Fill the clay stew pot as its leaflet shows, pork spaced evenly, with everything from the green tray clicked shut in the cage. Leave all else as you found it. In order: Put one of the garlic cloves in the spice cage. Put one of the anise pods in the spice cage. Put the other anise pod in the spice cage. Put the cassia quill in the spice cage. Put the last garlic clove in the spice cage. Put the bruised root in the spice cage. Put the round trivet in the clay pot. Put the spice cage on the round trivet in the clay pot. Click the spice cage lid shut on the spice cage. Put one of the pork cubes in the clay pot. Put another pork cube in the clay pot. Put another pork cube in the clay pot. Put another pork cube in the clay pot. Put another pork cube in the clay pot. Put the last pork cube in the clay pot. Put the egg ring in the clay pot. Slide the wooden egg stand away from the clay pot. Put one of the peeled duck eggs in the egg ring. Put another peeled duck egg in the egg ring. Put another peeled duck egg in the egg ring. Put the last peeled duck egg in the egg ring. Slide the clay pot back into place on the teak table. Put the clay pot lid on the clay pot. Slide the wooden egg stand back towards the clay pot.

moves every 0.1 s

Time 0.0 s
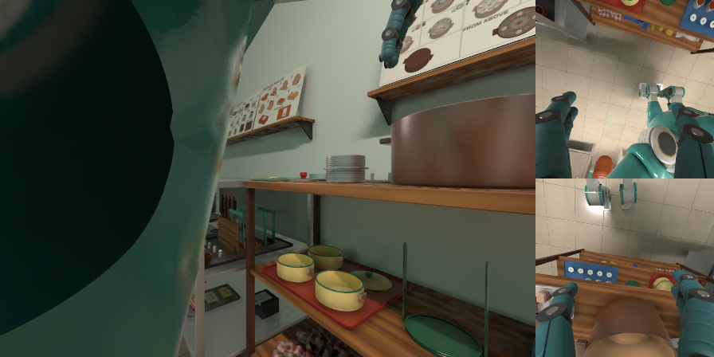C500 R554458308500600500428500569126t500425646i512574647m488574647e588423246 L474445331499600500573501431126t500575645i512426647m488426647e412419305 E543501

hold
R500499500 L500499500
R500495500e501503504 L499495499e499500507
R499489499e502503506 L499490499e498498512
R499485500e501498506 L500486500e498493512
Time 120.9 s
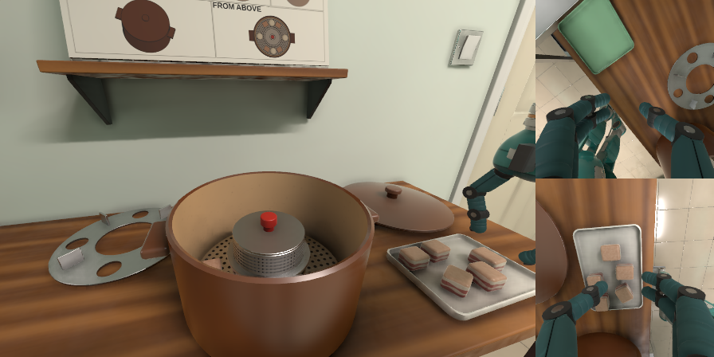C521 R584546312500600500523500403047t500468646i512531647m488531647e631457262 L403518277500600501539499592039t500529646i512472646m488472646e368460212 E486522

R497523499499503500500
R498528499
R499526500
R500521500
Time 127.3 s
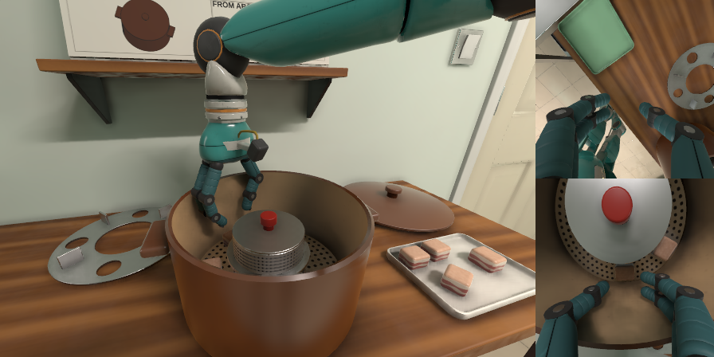C521 R486543331499600500427500431044t500470646i512529647m488530647e554472303 L403518277500600501539499592039t500529646i512472646m488472646e368459212 E486522

R512478499500506500500i500502500m500502500e514484501
R528480497500513500500t500499500m500500499e529482501
R544477495500521500500m500499500
R554475494499528500500
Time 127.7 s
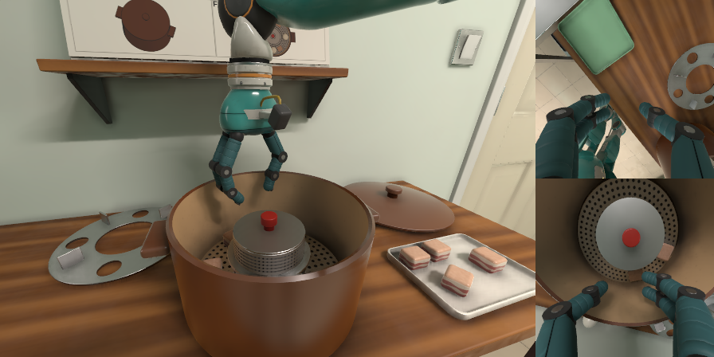C521 R497533330499600501415500447047t500468646i512531647m488532646e566465303 L403518277500600501539499592039t500529646i512472646m488472646e368459212 E486522

R557476494499532500500
R559480494499534499500
R560484494499536499500e553483482
R561492494499538499500e552486477
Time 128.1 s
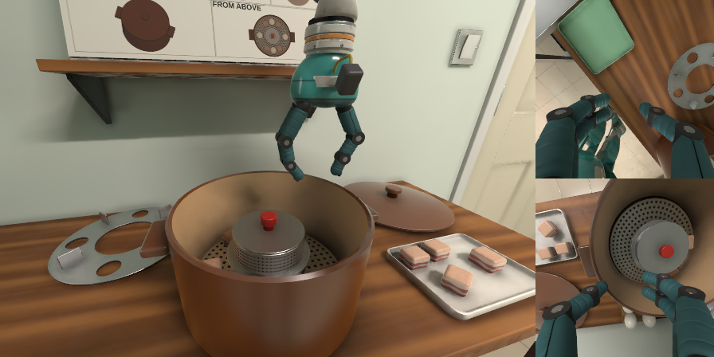C521 R522524327499600500400499494046t500468646i512531647m488531647e590458297 L403518277500600501539499592039t500529646i512472646m488472646e368459212 E486522

R562499494499539500500e550491474
R562508495499538500500
R561517495499538499500
R559521496500537499500
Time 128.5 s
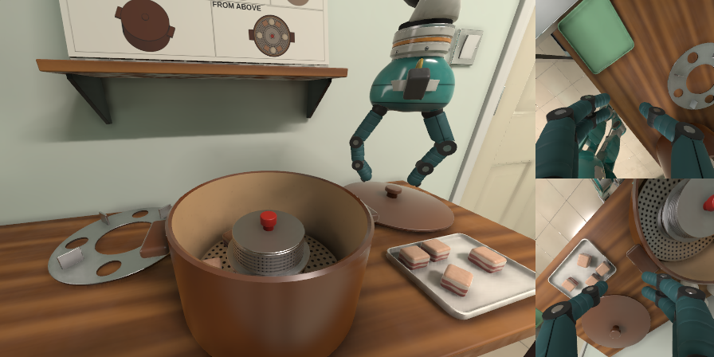C521 R549527324499600500413500550046t500468646i512531647m488531647e611456285 L403518277500600500539499592039t500529646i512472646m488472646e368459212 E486522

R557524496500536499500
R556525495499534500500
R556526495500532500500
R555525495500528499500
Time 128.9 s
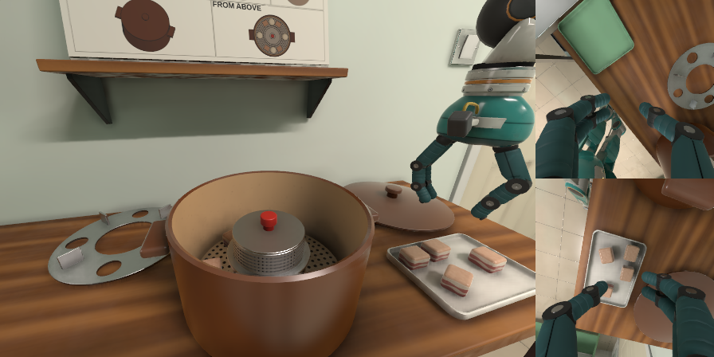C521 R574538322500600500449500586046t500468646i512531647m488531647e624457272 L403518277500600501539499592039t500529646i512472646m488472646e368459212 E486522

R550522495500523499500
R539517496500517500500
R526512497500511500500
R513507499500505500500 L500500500
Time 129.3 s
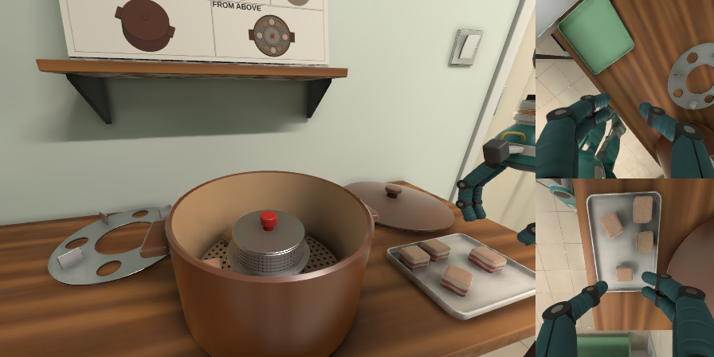C521 R591545320500600500474500597046t500468646i512531647m488531647e629457264 L403518277500600501539499592039t500529646i512472646m488472646e368459212 E486522

R504502500
hold
hold
R499511501500501500500e497501505
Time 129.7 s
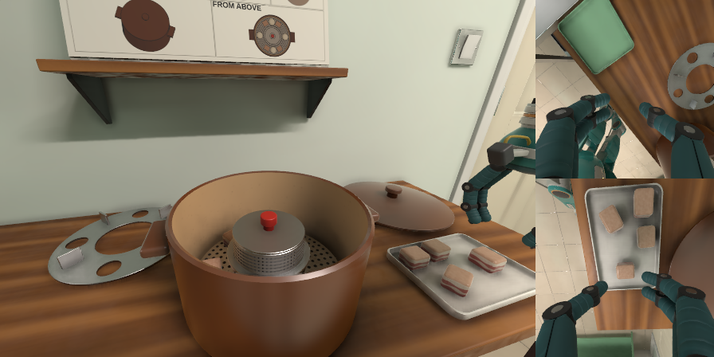C521 R592546320500600500475500597046t500468646i512531647m488531647e630457264 L404518277500600501539499592039t500529646i512472646m488472646e368459212 E486522

R499523501500502500500
R499528501
R500527499
R500522499
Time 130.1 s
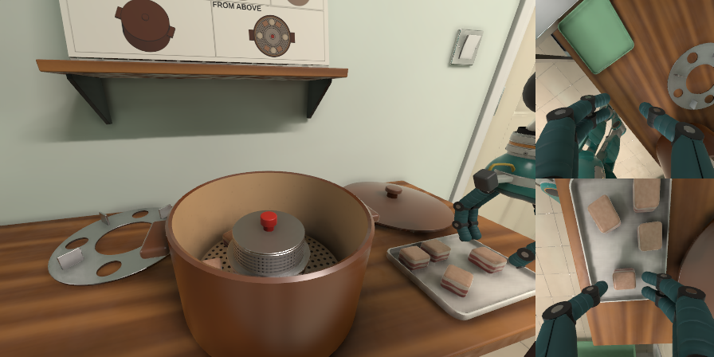C521 R592557320500600499477501597046t500468646i512531647m488531647e628461268 L404518277500600500539500592039t500529646i512472646m488472646e368459212 E486522

R500516500
R500509500
hold
hold
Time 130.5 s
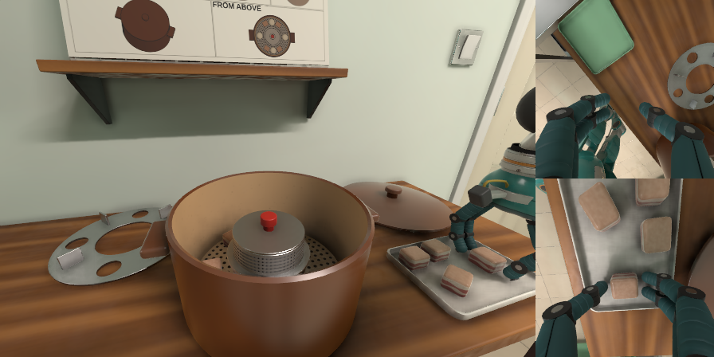C521 R592561320500600500477500597046t500468646i512531647m488531647e627463269 L404518277500600501539499592039t500529646i512472646m488472646e368459212 E486522

Rt500504500i500496500m500496500
Rt500505500i500495500m500495500
Rt500505500i500495500m500495500
Rt500505500i500495500m500495500
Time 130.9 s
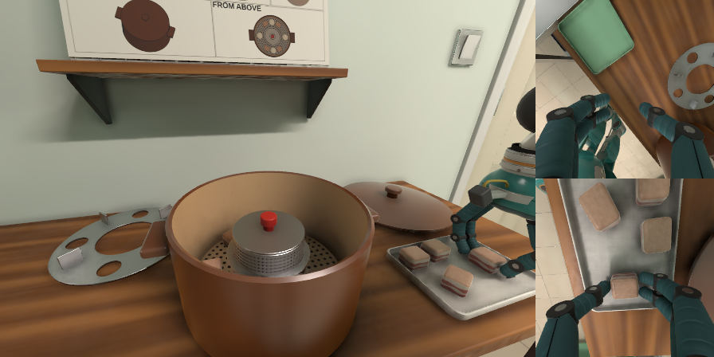C521 R592561320500600500477500597037t500473646i512526647m488526647e627463269 L404518277500600501539499592039t500529646i512472646m488472646e368459212 E486522

Rt500505500i500495500m500495500
Rt500505500i500495500m500495500
Rt500502499i500499499m500499499
Rt500505498i500497499m500496499
Rt500507497i500495498m500495498
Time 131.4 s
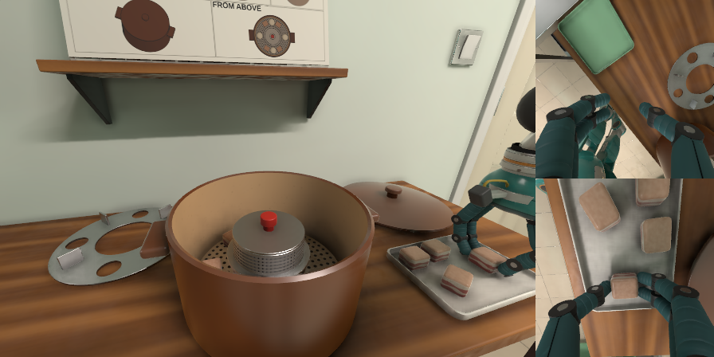C521 R592561320500600500477500597033t500475645i512524647m488525647e627463269 L404518277500600501539500592039t500529646i512472646m488472646e368459212 E486522

Rt500507498
Rm500494499
hold
hold
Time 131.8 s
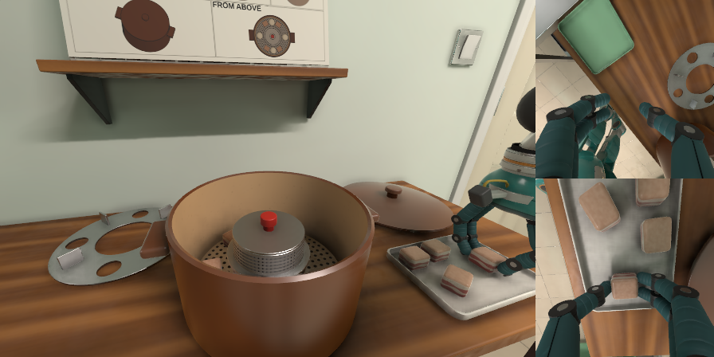C521 R592561320500600500477500597031t500476645i512524646m488524647e627463269 L404518277500600501539499592039t500529646i512472646m488472646e368459212 E486522

R500488500
R499474500500499500500
R495462501501493500500
R489458501500486500500
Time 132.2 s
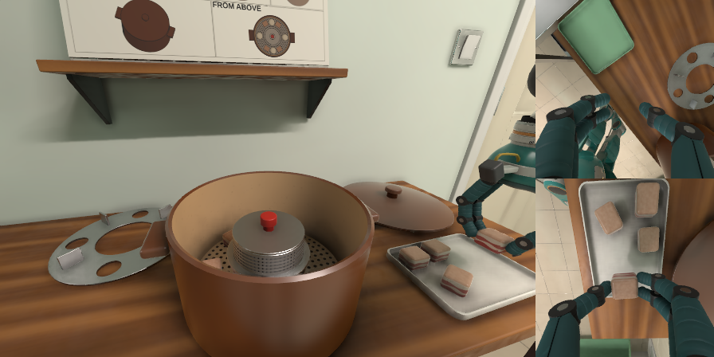C521 R590549320500600501470499595031t500476645i512524646m488524647e629459266 L404518277500600501539499592039t500529646i512472646m488472646e368459212 E486522

R474456503500478500500
R459458504499471500500
R447464504499467500500e481494524
R441471505500467500500
